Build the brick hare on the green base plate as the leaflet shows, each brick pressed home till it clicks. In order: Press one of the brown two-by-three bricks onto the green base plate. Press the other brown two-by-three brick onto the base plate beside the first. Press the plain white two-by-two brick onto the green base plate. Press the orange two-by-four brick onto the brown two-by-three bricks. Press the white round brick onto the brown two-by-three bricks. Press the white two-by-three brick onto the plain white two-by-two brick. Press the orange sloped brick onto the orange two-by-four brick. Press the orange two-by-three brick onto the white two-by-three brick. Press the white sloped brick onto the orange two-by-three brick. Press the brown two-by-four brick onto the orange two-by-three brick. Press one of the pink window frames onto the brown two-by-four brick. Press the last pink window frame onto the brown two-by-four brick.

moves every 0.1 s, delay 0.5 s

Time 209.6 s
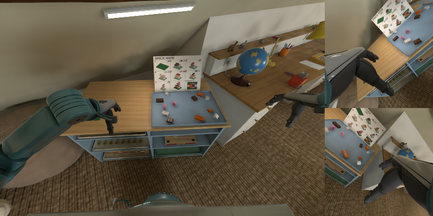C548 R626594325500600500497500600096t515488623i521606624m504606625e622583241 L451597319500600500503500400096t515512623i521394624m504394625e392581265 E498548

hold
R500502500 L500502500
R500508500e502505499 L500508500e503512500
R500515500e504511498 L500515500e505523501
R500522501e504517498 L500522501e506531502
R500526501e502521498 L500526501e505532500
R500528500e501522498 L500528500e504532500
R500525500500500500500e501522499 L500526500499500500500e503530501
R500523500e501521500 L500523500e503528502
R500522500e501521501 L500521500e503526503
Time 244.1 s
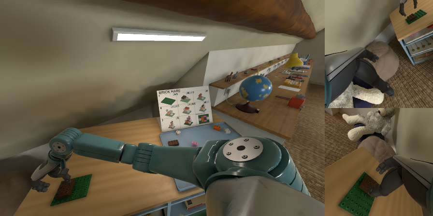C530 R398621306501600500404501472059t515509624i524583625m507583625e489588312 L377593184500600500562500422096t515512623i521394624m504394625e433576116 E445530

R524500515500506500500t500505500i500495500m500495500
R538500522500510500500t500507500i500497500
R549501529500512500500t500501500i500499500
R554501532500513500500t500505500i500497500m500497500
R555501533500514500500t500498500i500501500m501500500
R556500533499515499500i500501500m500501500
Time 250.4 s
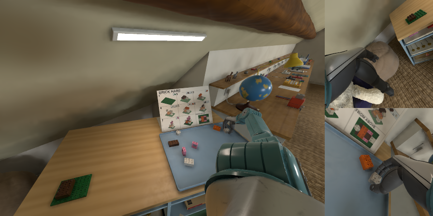C530 R617635402500600500497500600033t515523624i524570625m506571625e592582312 L377593184500600500563500422096t515512623i521394624m504394625e433576116 E445530

Rt503532489i498488496m499489495
Rt503533487i498485495m499486494
Rt503533488i498483495m499484494
Rt503532488
hold
hold
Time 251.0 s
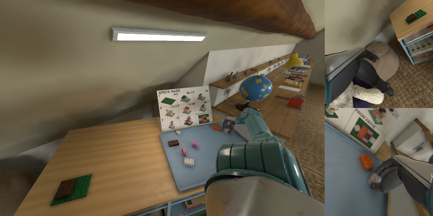C530 R617635402500600500497500600027t515525624i524567625m507568625e592582312 L377593184500600500563500422096t515512623i521394624m504394625e433576116 E445530

R500493500
R500485500
R498474499
R493468498
R480471494
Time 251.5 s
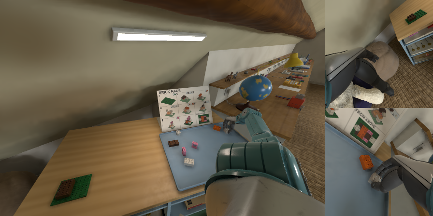C530 R617635402500600500497500600025t515527624i524567625m506567625e592582312 L377593184500600500563500422096t515512623i521394624m504394625e433576116 E445530

R466479491500499500500
R451489487
R441497484500498500500
R436500482500497501500
R435501482
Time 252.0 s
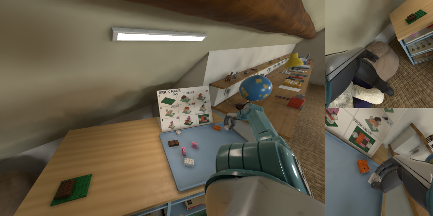C530 R616625401500600500497500600025t515527624i524567625m506567625e595580310 L377593184500600500563500422096t515512623i521394624m504394625e433576116 E445530

R434501482499498501500e495511492
R434501481499497501500
R435501481500497501500
R436501480500498501500
R437500479500498501500
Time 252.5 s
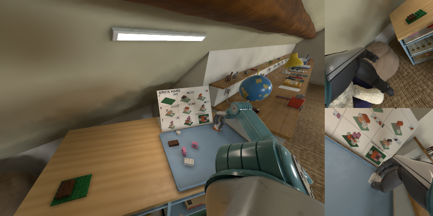C530 R591620394501600501494499600025t515527624i524567625m506567625e596587300 L377593184500600500563500422096t515512623i521394624m504394625e433576116 E445530

R437500479500497500500
R437501478
R437501477499498501500
R438500476499497501500
R438500476
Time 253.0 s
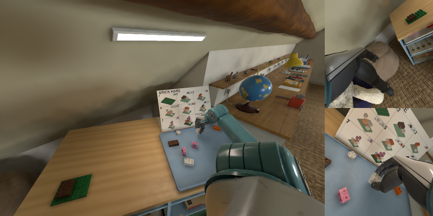C530 R557620384500600501491499600025t515527624i524567625m506567625e592593298 L377593184500600500563500422096t515512623i521394624m504394625e433576116 E445530

R438501475500498501500
R438501474500498501500
R439501473500497501500
R440501472500497500500
R440501471499497500500
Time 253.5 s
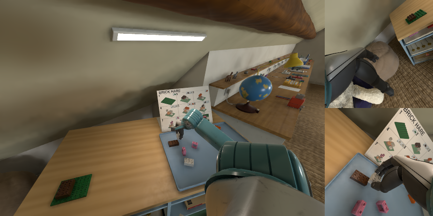C530 R524621372500600500487500599025t515527624i524567625m506567625e582598306 L377593184500600500563500422096t515512623i521394624m504394625e433576116 E445530

R439501470
R440501469500497501500
R440501468500497501500e444507496
R441501468e444503493
R441501468500498500500
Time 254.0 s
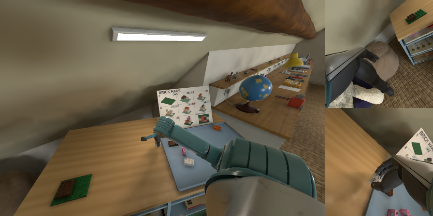C530 R492621359500600501483499599025t515527624i524567625m506567625e562603317 L377593184500600500563500422096t515512623i521394624m504394625e433576116 E445530

R442501467500497501500
R442501467500497501500
R443501467
R443500466500498501500
R444501466500497501500e454485478
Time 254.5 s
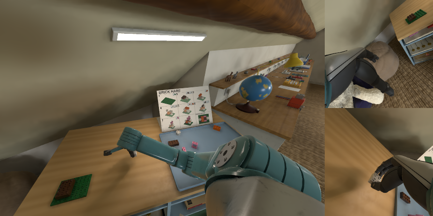C530 R461621343499600501479499598025t515527624i524567625m506567625e532607317 L377593184500600500563500422096t515512623i521394624m504394625e433576116 E445530

R446502468e457482478
R456507474500498501500e467483483
R469511481e479486491
R484512490e491492498
R494511497e498499499
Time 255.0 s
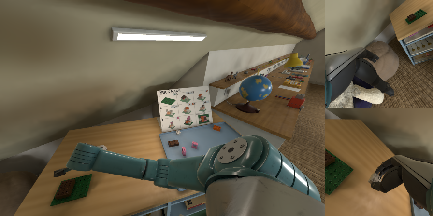C530 R431622325499600501476499597025t515527624i524567625m506567625e504604306 L377593184500600500563500422096t515512623i521394624m504394625e433576116 E445530

hold
R500503500
R500500500
hold
hold
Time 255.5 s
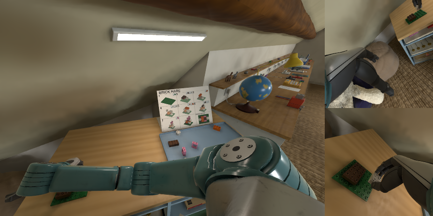C530 R411626313499600501473498596025t515527624i524567625m506567625e489596299 L377593184500600500563500422096t515512623i521394624m504394625e433576116 E445530

R500506500499500499500e499498503
R499512500499501498500e498496505
R499514500e499497503
R500511500
R500507500
R500505500
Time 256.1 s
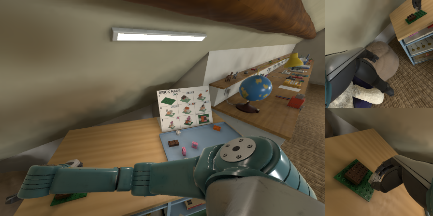C530 R411627313498600501473499596025t515527624i524567625m506567625e489597299 L377593184500600500563500422096t515512623i521394624m504394625e433576116 E445530

R500504500
R500504500
hold
hold
hold
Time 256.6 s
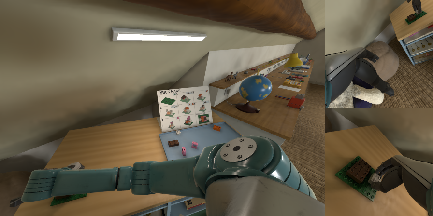C530 R410633313500600500474500597025t515527624i524567625m506567625e489596300 L377593184500600500562500422096t515512623i521394624m504394625e433576116 E445530

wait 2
R500503500
R500505500
R500507500
R500510500
R501511500
R501511500
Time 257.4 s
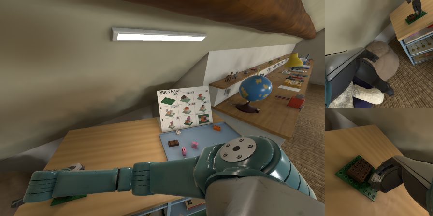C530 R410634313500600500474500597025t515527624i524567625m506567625e489596299 L377593184500600500563500422096t515512623i521394624m504394625e433576116 E445530

R500511500
hold
R500508500
R501505500
R501504500
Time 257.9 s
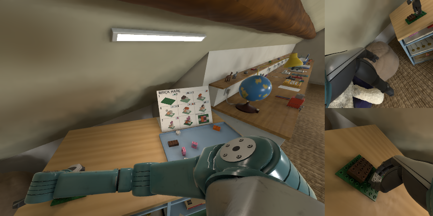C530 R410635313499600500474499597025t514527624i523567625m506567625e489597299 L376593185500600500562500422096t515512623i521394624m504394625e433576116 E445530

R500502500
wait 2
R500502500t502517495i499492498m500492497
R500501500t500501500i500499500m500499500
Rt500499500i500501500m500501500
R500498500t500499500i500502500m500502500
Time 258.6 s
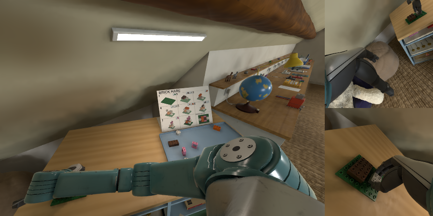C530 R410635313500600500474500597025t514527624i523567625m506567625e489597299 L377593184500600500563500422096t515512623i521394624m504394625e433576116 E445530

R500488499t500499500i500502500m500502500
R500475500t500498500i500502500m500502500
R500467500t500491500i500508500m500508500
R500468500t500487500i500513500m500513500
R500480500t501484500i500517500m500517500
R500492500i500511500m500511500
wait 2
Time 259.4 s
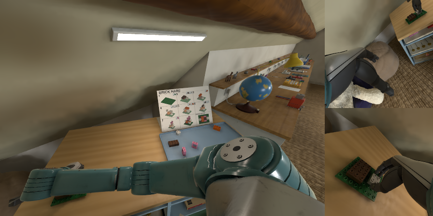C530 R410630313500600500474500597032t514524625i524570625m506570625e488596300 L377593184500600500562500422096t515512623i521394624m504394625e433576116 E445530

hold
R507501505500499500500t500495500i500505500m500505500
R517501512500497500500t500495500i500506500m500506500e516507516
R531501522500495500500e531513527
R543500530500493500500m500502500
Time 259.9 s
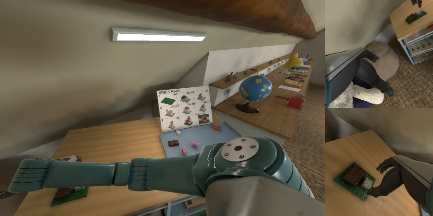C530 R410621313500600500474500596067t515506625i524587626m507588625e487593301 L377593184500600500562500422096t515512623i521394624m504394625e433576116 E445530

R551500535500492500500
R554500536500491499500
R556501535500490499500
R556501534499490500500e565499529
R557500533499491500500
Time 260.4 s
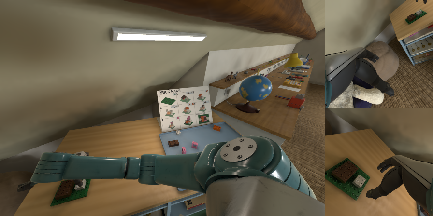C530 R419621319500600500469500595077t515501625i524593626m507593625e493596307 L377593184500600500562500422096t515512623i521394624m504394625e433576116 E445530

R558500532500491499500
R559500530500490499500
R560500527500490500500
R557500523500491500500
R553500519500492499500
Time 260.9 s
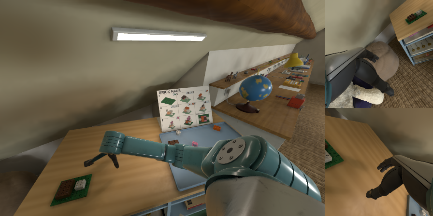C530 R448621337499600500453500588078t515501625i524593626m507593625e524601323 L377593184500600500562500422096t515512623i521394624m504394625e433576116 E445530

R548500516500492499500e557463495
R546500512500492500500e548483479
R546501510500493500500e540503466
R553502510500493499500e539507458
R561501510500492499500
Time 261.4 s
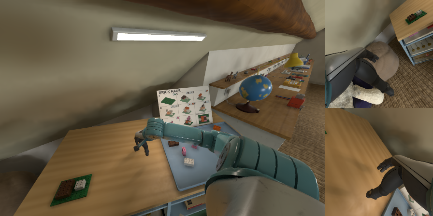C530 R478621351500600500439500579078t515501625i524593626m507593625e562589330 L377593184500600500562500422096t515512623i521394624m504394625e433576116 E445530

R566500508500491499500
R568500504501490499500
R567500500501490499500
R566500497500490499500
R566500494500490499500
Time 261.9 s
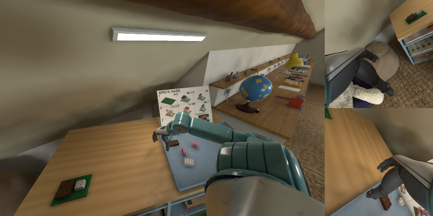C530 R503621357500600500428500569078t515501625i524593626m507593625e587582318 L377593184500600500562500422096t515512623i521394624m504394625e433576116 E445530

R566500491500490499500
R565500489500490500500e505501466
R564500487500489500500e500507471
R563501485500489500500e500504476
R563501483500490499500
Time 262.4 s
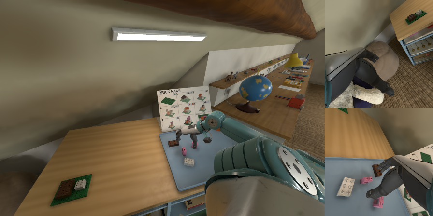C530 R542621357500600500416500554078t515501625i524593626m507593625e605577289 L377593184500600500562500422096t515512623i521394624m504394625e433576116 E445530

R563501482499491499500e502496488
R561501482499491499500e499502494
R552505484499492499500
R540509488500493499500
R525511493
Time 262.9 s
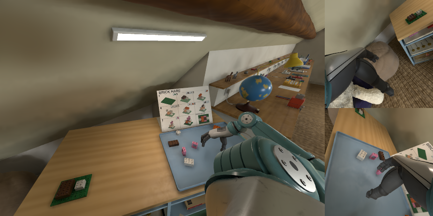C530 R572621351499600501408499539078t515501625i524593626m507593625e607578276 L377593184500600500563500422096t515512623i521394624m504394625e433576116 E445530

R511511497499498499500
R502508499499499499500
hold
R500501500
hold
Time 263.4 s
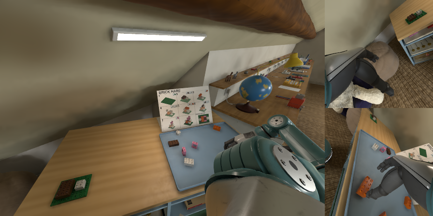C530 R599623343499600501404499527078t515501625i524593626m507593625e607577272 L377593184500600500562500422096t515512623i521394624m504394625e433576116 E445530

hold
R500507500m500499500
R501513500t500502500
R501517500t500510501i500495501m500495500
R500517500t500501500i501500500m500499500
R500514500t500508500i500496500m500495500
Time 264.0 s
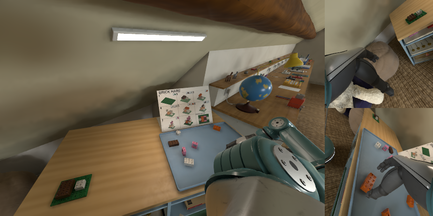C530 R600626343500600500403500526078t515501625i524593626m507593625e607577273 L377593184500600500562500422096t515512623i521394624m504394625e433576116 E445530

R500510500t500497499i500501499m500500499
R500505500t500501500m500498500
R500502500t500496500i500501500m500502500
Ri500499500
Rm500501500
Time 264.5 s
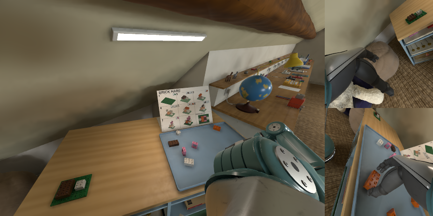C530 R601633343500600500403500526071t515505625i524591626m507591625e606580273 L377593184500600500562500422096t515512623i521394624m504394625e433576116 E445530

hold
Rt500503500i500495500m500495500
Ri500495500
Ri500495500m500495500
Rt500503500i500495500m500495500
Ri500495500m500495500
Rt500499500i500495500m500495500
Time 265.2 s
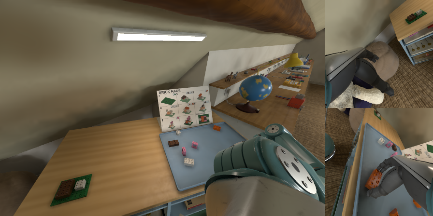C530 R601635343500600500403500526070t515504625i524589625m507589625e605581274 L377593184500600500563500422096t515512623i521394624m504394625e433576116 E445530

Rt500505500i500498500m500498500
Rt501520498i499493499m500493498
Rt502534495i499487499m499488497
Rt502535494i499484498m499485496
Rt502536493i499481497m499481496
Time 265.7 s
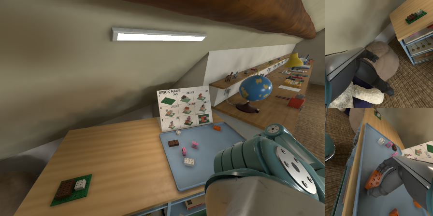C530 R601635343500600500403500526061t515506625i524583625m507583625e605581273 L377593184500600500563500422096t515512623i521394624m504394625e433576116 E445530

Ri499480497
hold
hold
R500493500
R499485500
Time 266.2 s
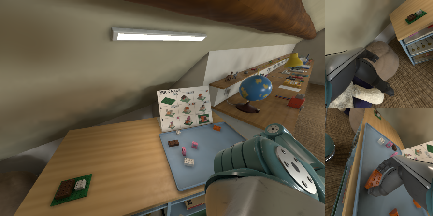C530 R601635343500600500403500526058t515509625i524582625m506582625e605581274 L377593184500600500563500422096t515512623i521394624m504394625e433576116 E445530

R498474500
R493467502500501500500
R480470506500503500500
R465480510500505500500
R449491514500507500500
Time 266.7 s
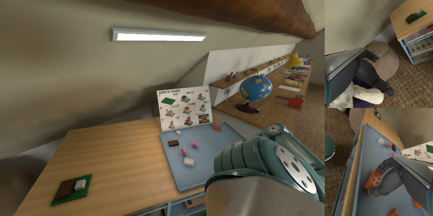C530 R601633343500600500403500526057t515509625i524581625m506581625e605581273 L377593184500600500563500422096t515512623i521394624m504394625e433576116 E445530

R439497516500508501500
R435500516500509501500
R435501516500509501500
R434501515500509501500
R433501514500509501500
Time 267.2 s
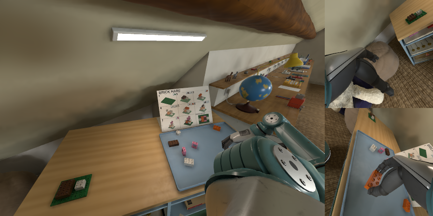C530 R590620346501600500405501531057t515509625i524581625m506581625e607577272 L377593184500600500563500422096t515512623i521394624m504394625e433576116 E445530

R433500512501510501500
R433500510501510500500
R433501507500510500500
R433501505500510501500
R433501502500510501500
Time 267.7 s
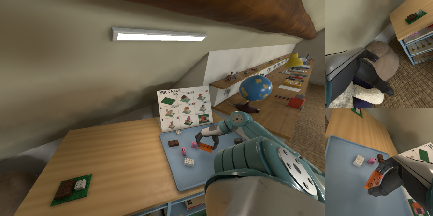C530 R556620354500600499411501545057t515509625i524581625m506581625e604583279 L377593184500600500563500422096t515512623i521394624m504394625e433576116 E445530

R432501499500510501500
R432501496500510501500
R433501494500510500500e455509544
R434501490500510500500e446513538
R435501487500510500500e438519528
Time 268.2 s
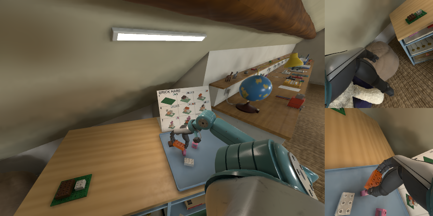C530 R518620358500600499421501562057t515509625i524581625m506581625e594588303 L377593184500600500563500422096t515512623i521394624m504394625e433576116 E445530

R435501484500510501500e431525515
R435501480500509501500
R436500476500509501500
R437500474500509501500
R438500472500509500500
